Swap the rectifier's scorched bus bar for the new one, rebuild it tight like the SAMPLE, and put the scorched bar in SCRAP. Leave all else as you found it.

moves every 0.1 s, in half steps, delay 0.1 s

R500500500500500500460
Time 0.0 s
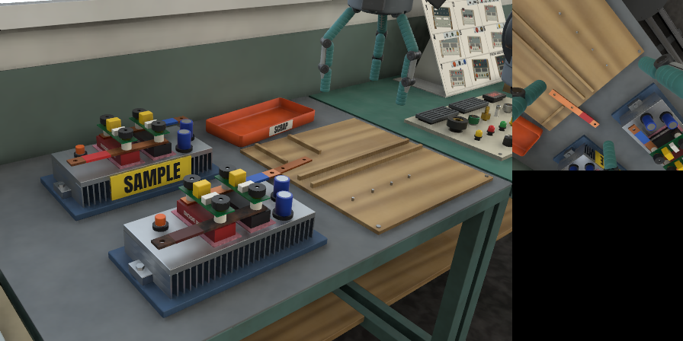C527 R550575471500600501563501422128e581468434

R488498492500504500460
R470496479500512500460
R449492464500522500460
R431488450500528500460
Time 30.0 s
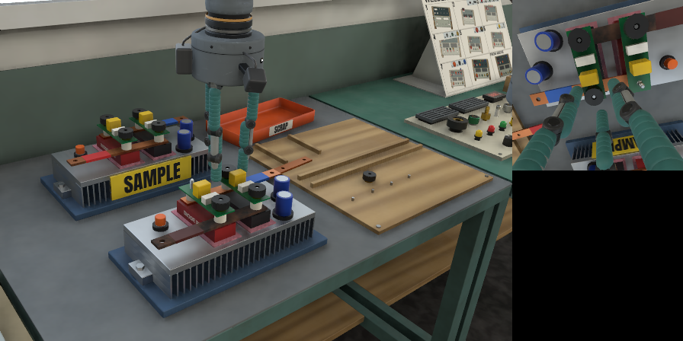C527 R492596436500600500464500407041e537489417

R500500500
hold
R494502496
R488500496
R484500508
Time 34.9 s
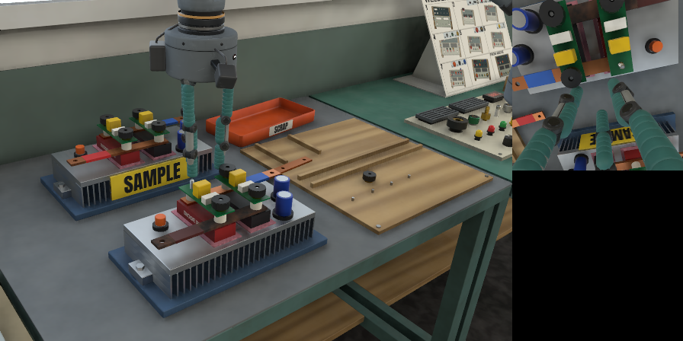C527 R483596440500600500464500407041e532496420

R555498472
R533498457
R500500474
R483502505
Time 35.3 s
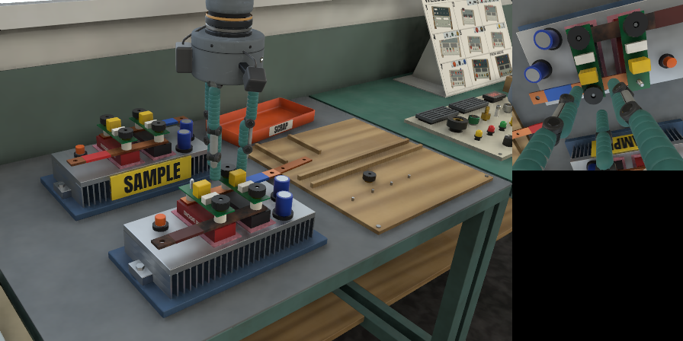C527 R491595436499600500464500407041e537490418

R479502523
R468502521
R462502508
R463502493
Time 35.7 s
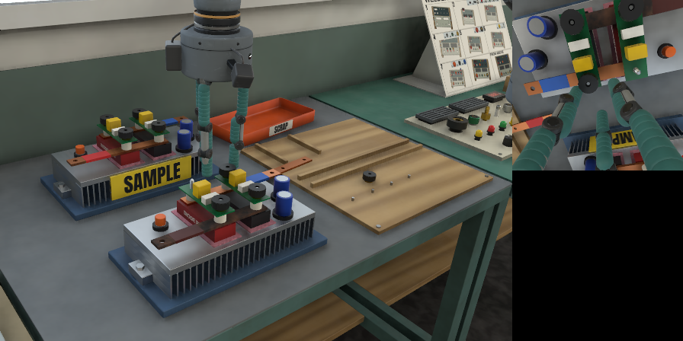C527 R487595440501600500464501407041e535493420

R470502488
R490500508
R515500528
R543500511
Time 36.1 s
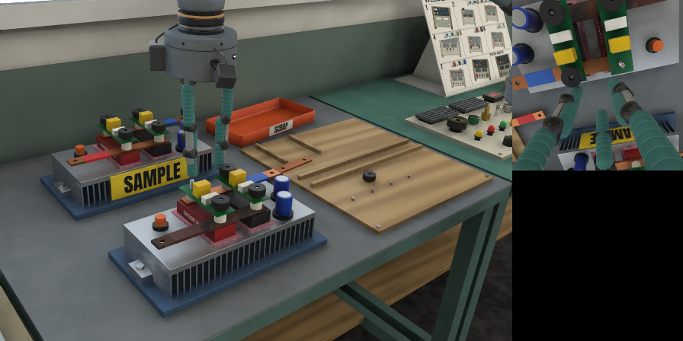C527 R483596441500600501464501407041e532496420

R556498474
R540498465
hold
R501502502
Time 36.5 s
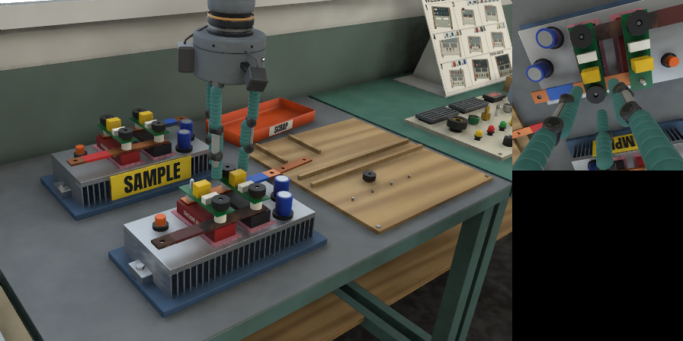C527 R492595437499600500464500407041e538489418

hold
R499500498
R494498490
R487500488
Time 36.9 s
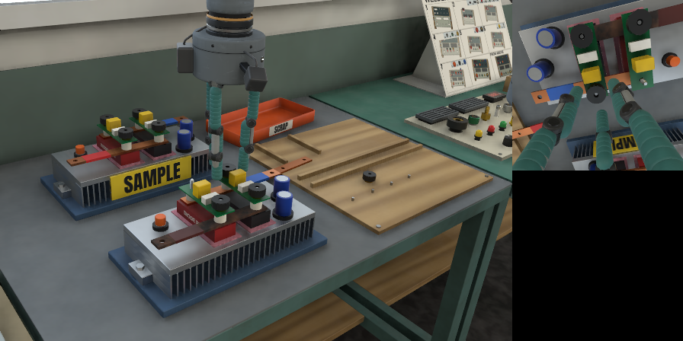C527 R492596437500600500464500407041e537489418

R482502503
R479502519
R468500521
R461502511
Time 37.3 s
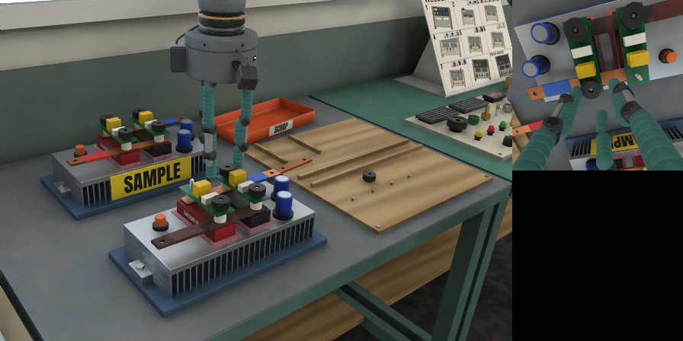C527 R489596439501600500464500407041e536492419

R461500494
R471500488
R492500507
R516500530
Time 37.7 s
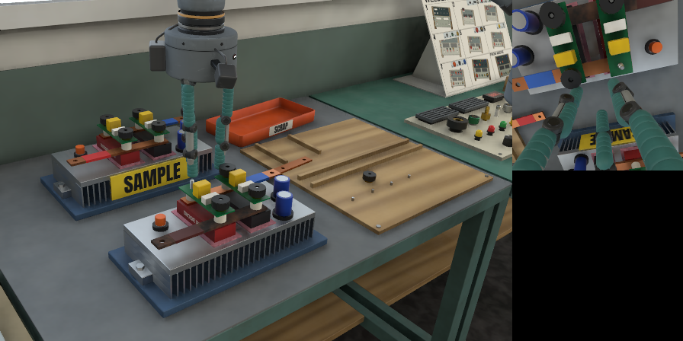C527 R483596439501600500464500407041e532496419

R543500511
R555498472
R533498457
R500500474
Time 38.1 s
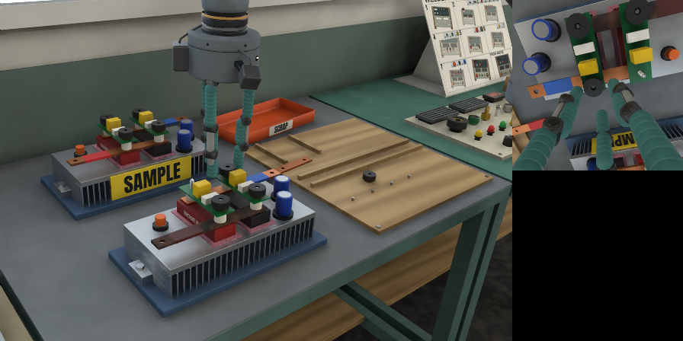C527 R491596438499600500464500407041e536491419

R484502504
R478502521
R468502521
R462502508
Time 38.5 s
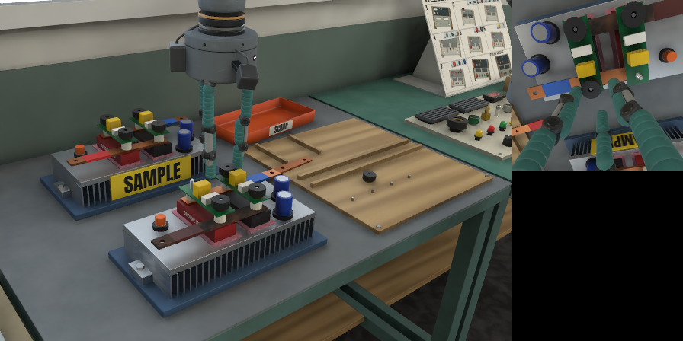C527 R489595439501600500463500407041e536492419

R463500493
R471500488
R492500507
R516500530
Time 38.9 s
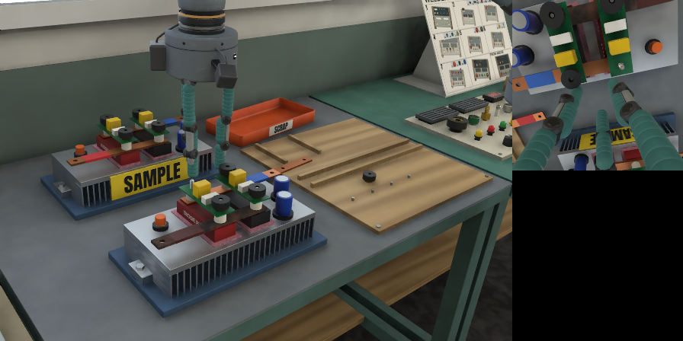C527 R483596439500600500464500407041e532496419

R543500511
R555500472
R533498457
R500498474
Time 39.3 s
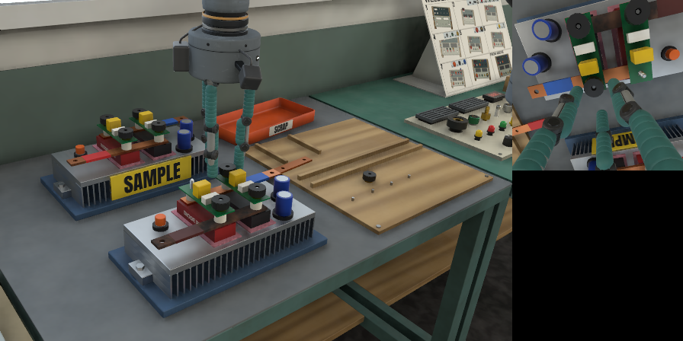C527 R491596438499600500464500407041e537491419

R483502505
R478502521
R469502521
R462502508
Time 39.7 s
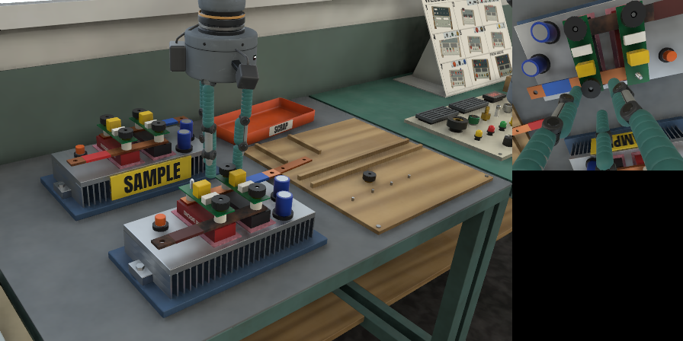C527 R489595439501600500463500407041e536492419

R463502493
R470502488
R490502508
R515500528
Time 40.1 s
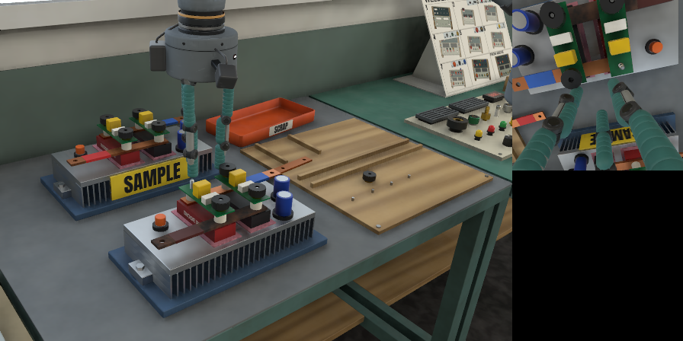C527 R483596439501600500464500407041e532496419

R545498510
R555498472
R533498457
R500500474
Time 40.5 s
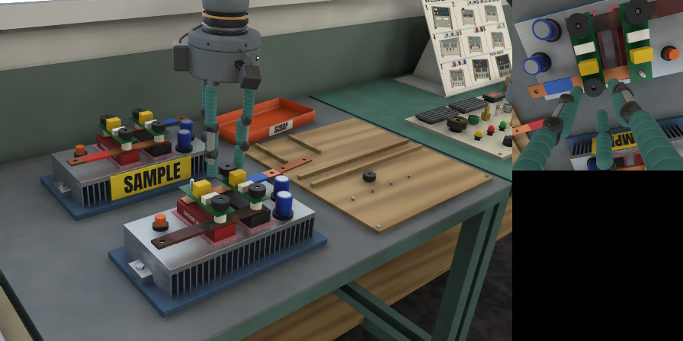C527 R491596438499600500464500407041e537491419

R483502505
R478502521
R469502519
R462502508
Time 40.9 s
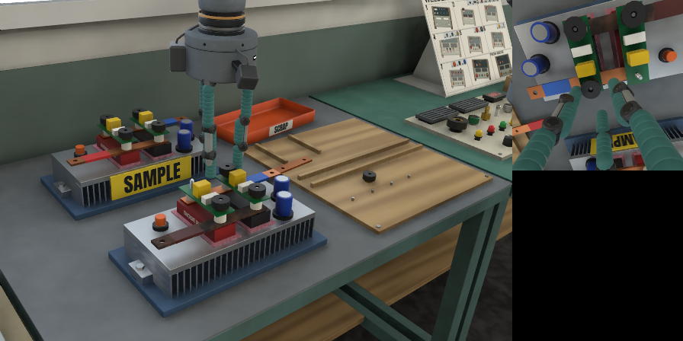C527 R489595439500600500464500407041e536492419

R463502493
R469502486
R490500508
R515500528
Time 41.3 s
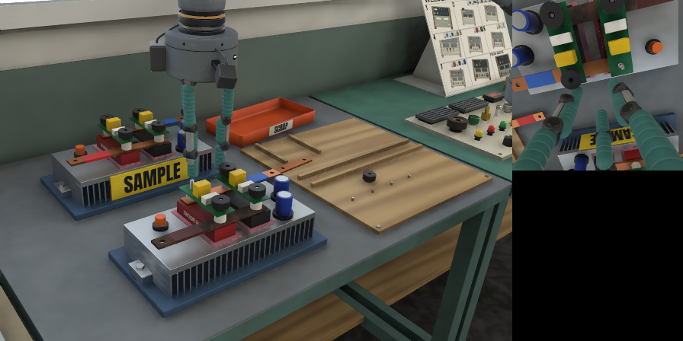C527 R483596439501600500464500407041e532496419

R543500511
R556498474
R533498459
R500498472
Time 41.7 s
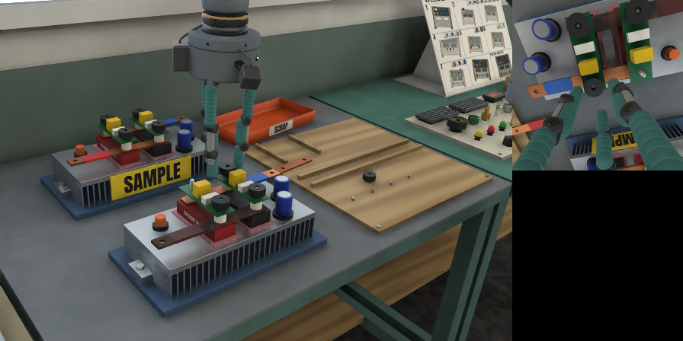C527 R491596438499600500464500407041e537491419

R482502503
R478502521
R469502521
R462502508
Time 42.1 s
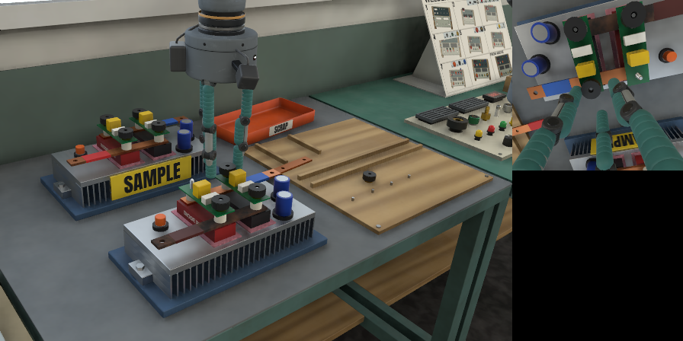C527 R489595439501600500464500407041e536492418

R461502494
R469502486
R492502507
R516500530
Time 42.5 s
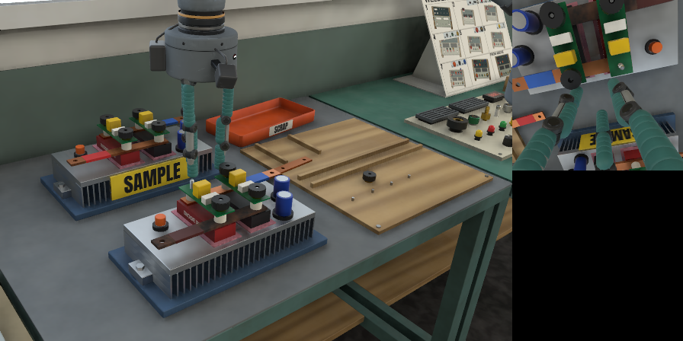C527 R483596438501600500464500407041e532496419

R543498511
R556498474
R540498465
R515500483
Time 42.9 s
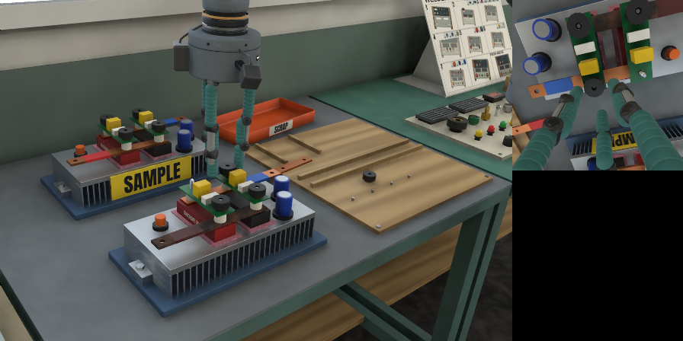C527 R492596438499600500464500407041e537491419

hold
hold
R493500492
R486498486
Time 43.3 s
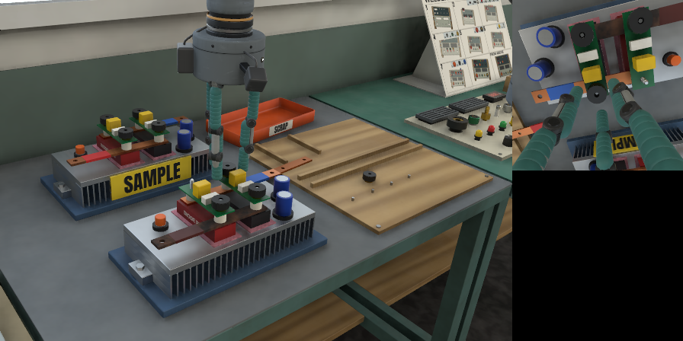C527 R492596438500600500464500407041e538489418

R481500501
R479500519
R469500521
R461500511
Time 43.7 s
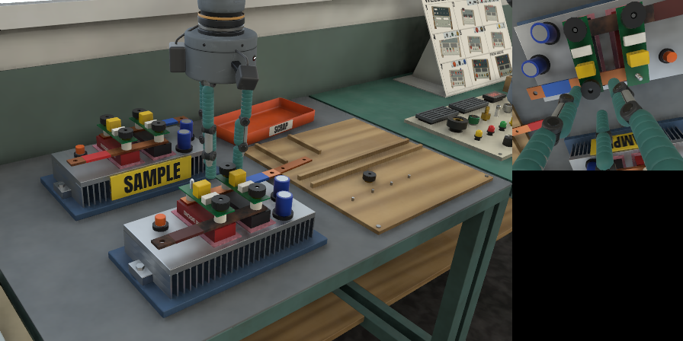C527 R489596439501600500464500407041e536492419

R463500493
R471500488
R492502507
R516502530
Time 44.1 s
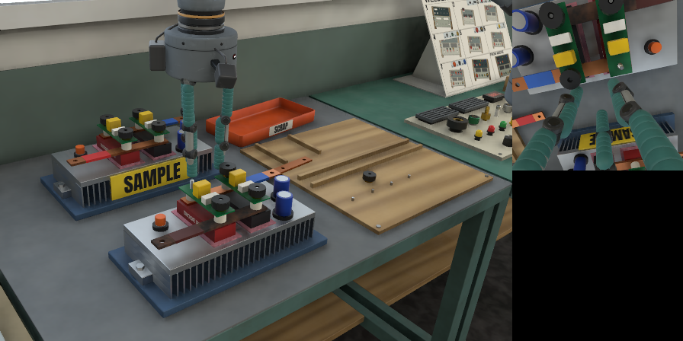C527 R482596438500600500464500407041e532496419

R544500513
R556498474
R534496456
R502498471
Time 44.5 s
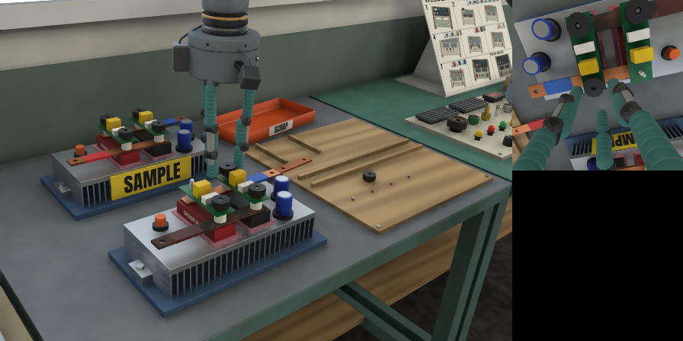C527 R491596438499600500464500407041e536491419

R483502505
R479504523
R468502521
R464502506
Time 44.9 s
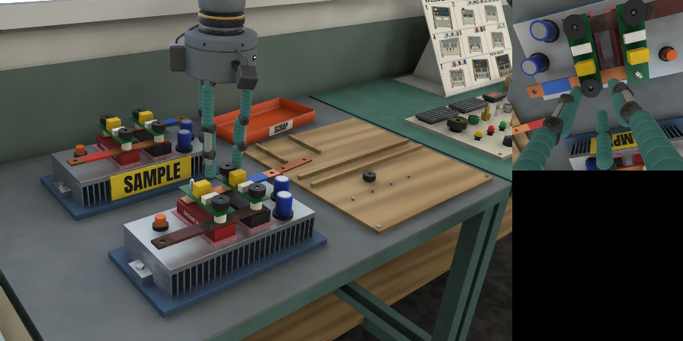C527 R489596439500600500464500407041e536492419

R467500494
R475500486
R499500509
R525500531500502500500
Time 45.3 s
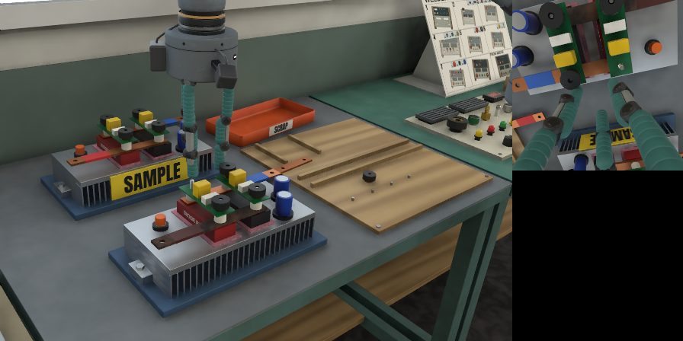C527 R483596438500600500464500407041e532496419

R549500509500510500500
R558498466498516501500
R538498459500512500500
R512498482
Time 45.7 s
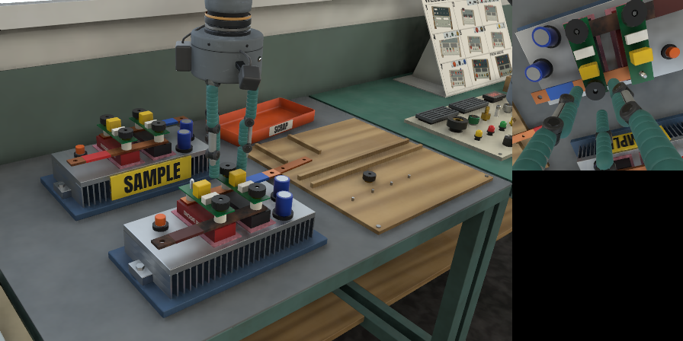C527 R493596437500600499457499410041e537490419

R500502500
hold
R502500499500500500475
hold
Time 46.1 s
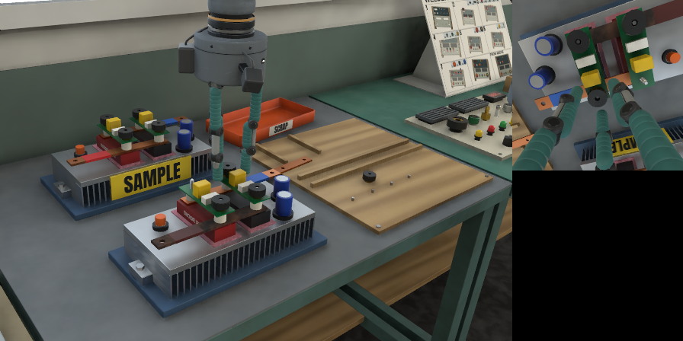C527 R493596437500600500456500410040e538489417

hold
R498500501
hold
hold
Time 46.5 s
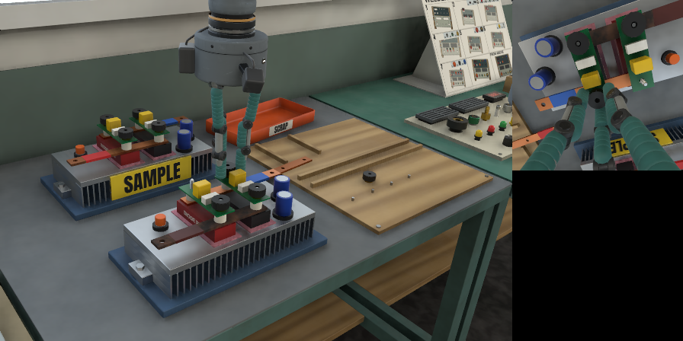C527 R493596436500600500456500410023e538489417

hold
R501500502500500500490
R501500502500498500500
R499498503500488500500
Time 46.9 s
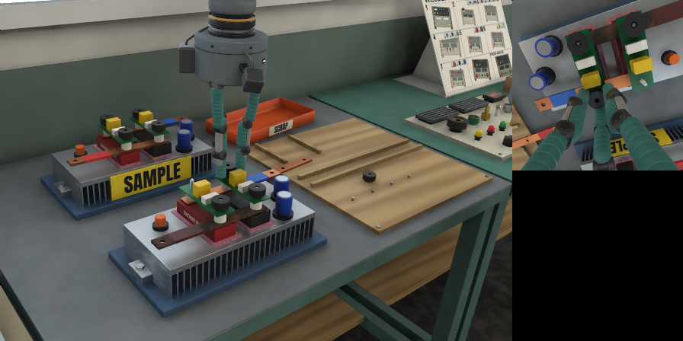C527 R493596436500600500456500410023e538489417

R499496503500476500500
R499496503500476500500
R499496503500484500500
R500494500500492500500
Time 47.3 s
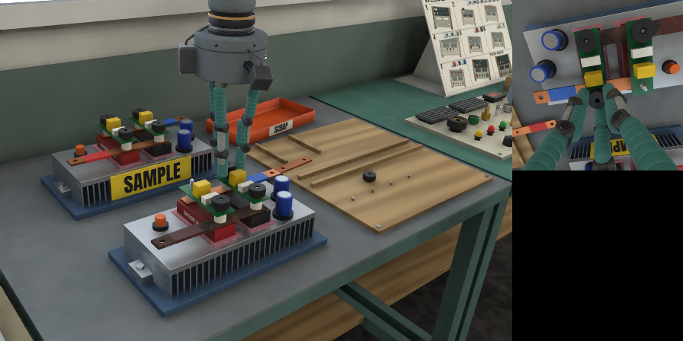C527 R493595436501600499470500405023e538489417

R500492500
R501480502
R503468503
R522462513
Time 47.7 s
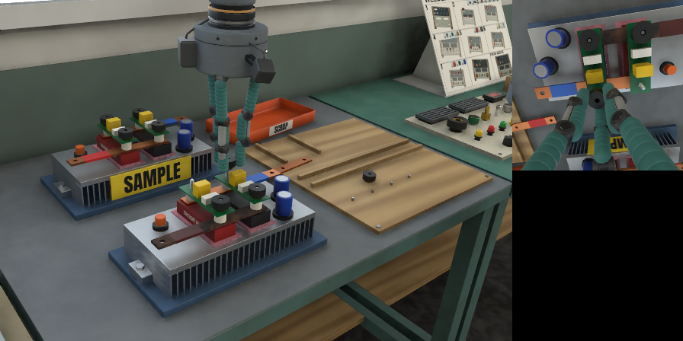C527 R493592437500600500472500404022e539488417

R546464523
R572476536500502500500
R592490543
R600502546499502498500
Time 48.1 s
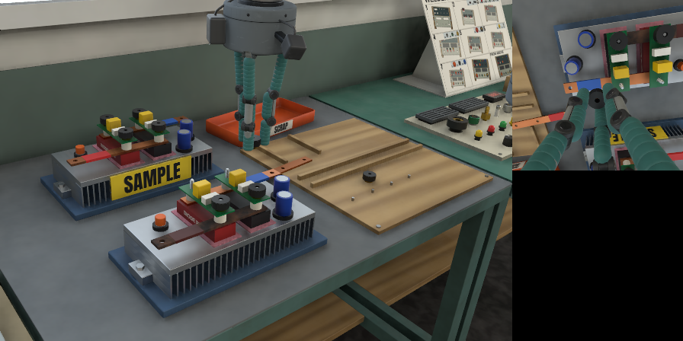C527 R505586442499600500471500404022e547481418

R598508547499504498500
R598514547
R598516547
R598518547501504497500e543486539
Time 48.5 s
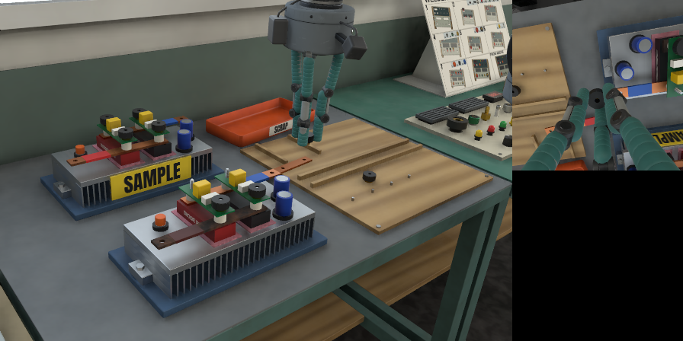C527 R526588452499600500469499405023e559475423

R598520547
R596524548499502498500
R596526546499502498500
R596528546501504497500
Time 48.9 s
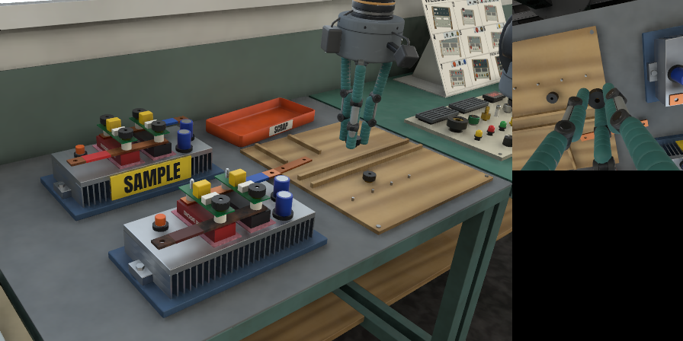C527 R548593462500600499468499405023e569472432

R596528546
R596532546500502500500
R593536545500502500500
R590540544
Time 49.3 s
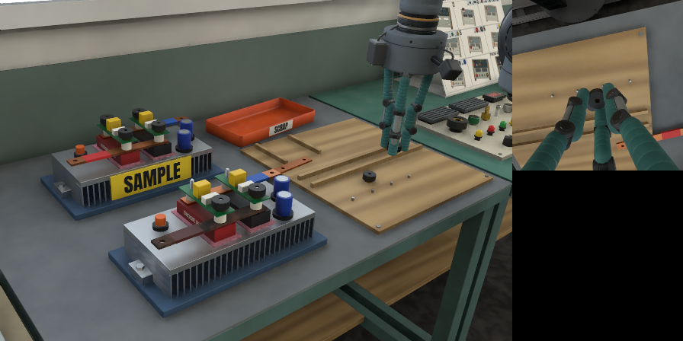C527 R568599472499600499466499406023e578473444

R587546541501504497500e541530570
R574554535e535540568
R557560529e528548560
R532558515e514546546
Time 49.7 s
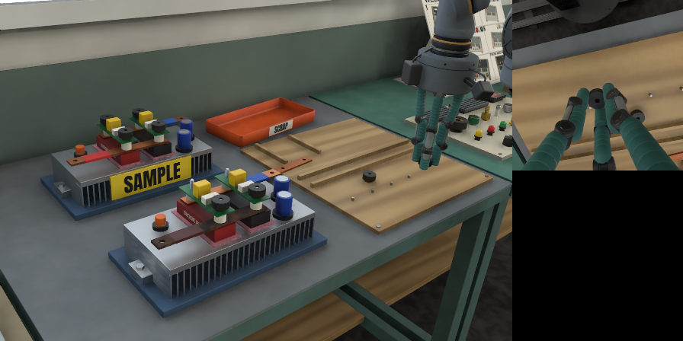C527 R586610480500600499464499407023e587479460

R510550505e501542534
R498534501502500499500e493530516
R497520499e496520506
R499510498e499508503
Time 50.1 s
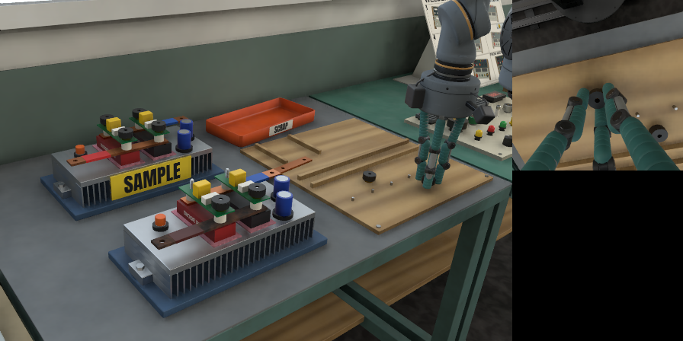C527 R588620481500600500464500407023e589488468

Re497504499
hold
hold
R500500500500500500518
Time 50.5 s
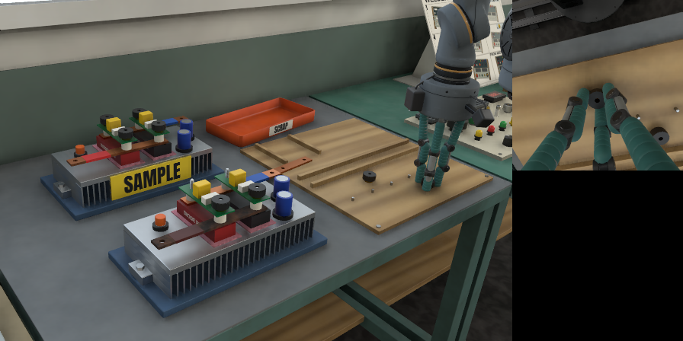C527 R589621481500600500464500407023e589489468

hold
hold
hold
hold
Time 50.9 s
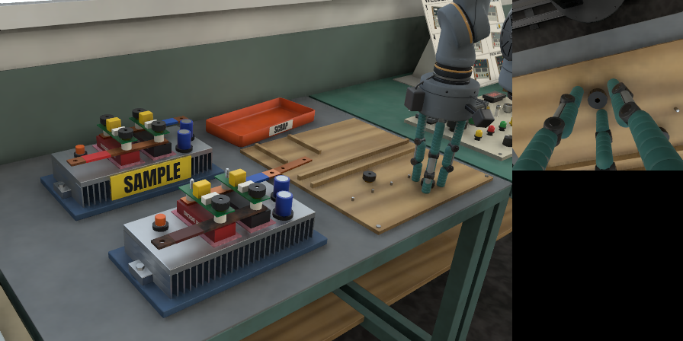C527 R589621481500600500464500407041e589489468

hold
R500496500
R500476500
R497454497
R480440487500492500500
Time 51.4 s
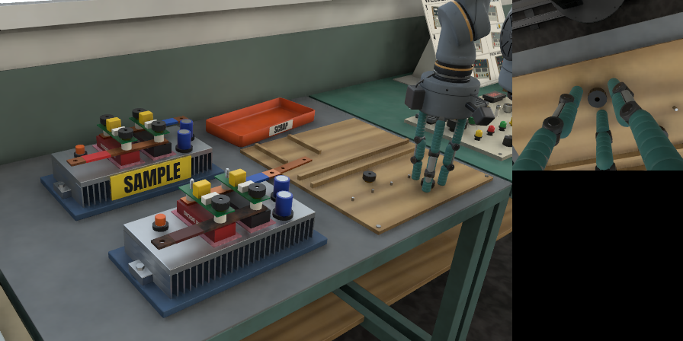C527 R589619481500600500464500407041e589488467

R460438470498486501500
R440442457500478500500
R427450447500472500500
R418456440498470501500e455476413
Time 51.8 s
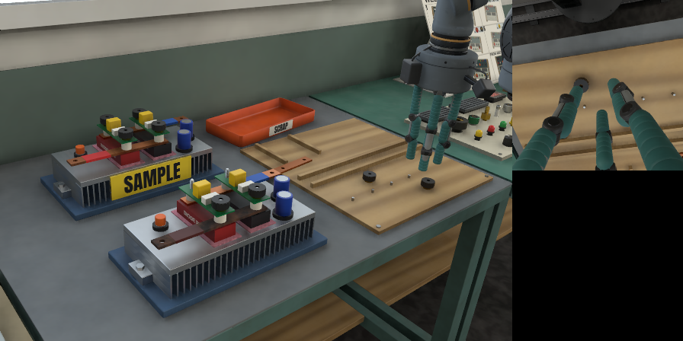C527 R581606476500600500473500404041e584478453

R417462438498470501500
R417466438500470500500
R418470440498470501500
R416472441498470501500
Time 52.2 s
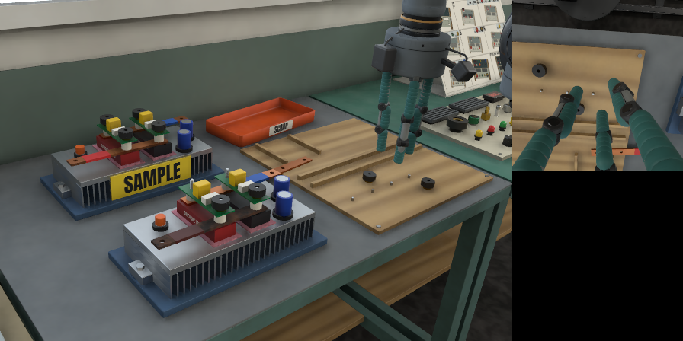C527 R563597463500600501495501400041e575473435

R416474439498470501500
R415476437498468501500
R415478437498468501500
R414480439499468503500
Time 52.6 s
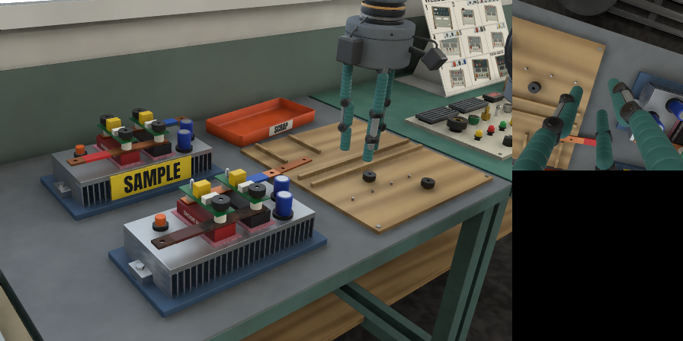C527 R545591450501600500518500402041e568471422

R414482439499468503500
R415486437498468501500
R415492437498470501500
R413498438499468503500
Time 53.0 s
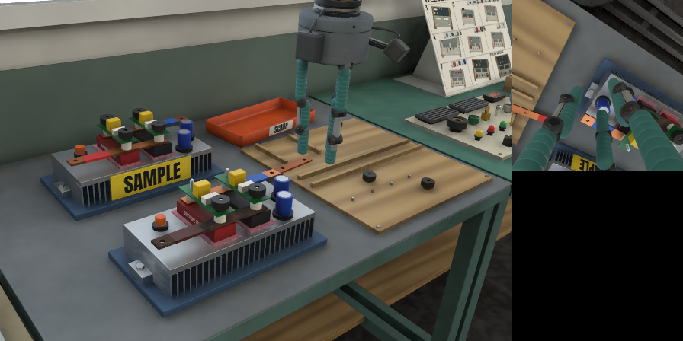C527 R526587437501600500540499409041e560472413

R416504441499470503500
R432518452499476503500
R449534464499482503500
R474540482499490503500
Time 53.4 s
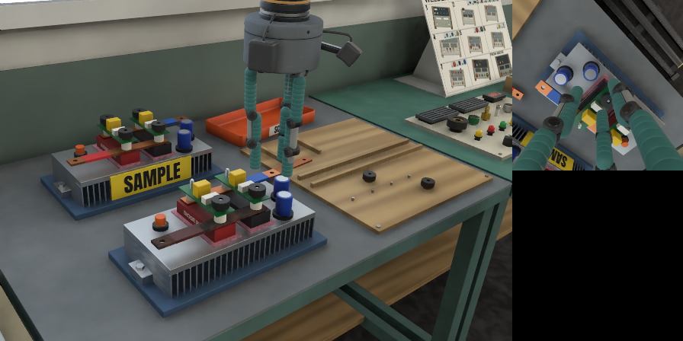C527 R509588425501600500559499419041e550477407

R492538497
R501522502
hold
hold
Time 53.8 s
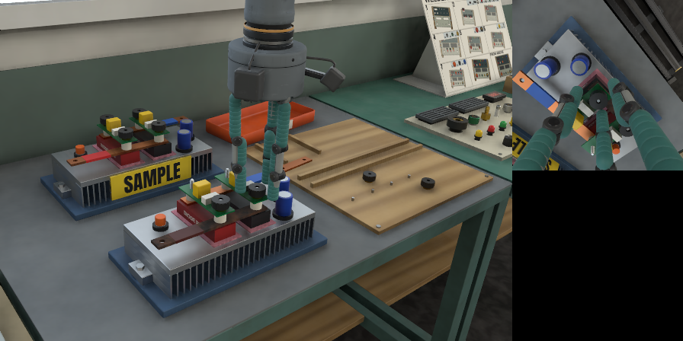C527 R505595422501600500563499422041e545481407

hold
R508502503
R514502503
R516500492
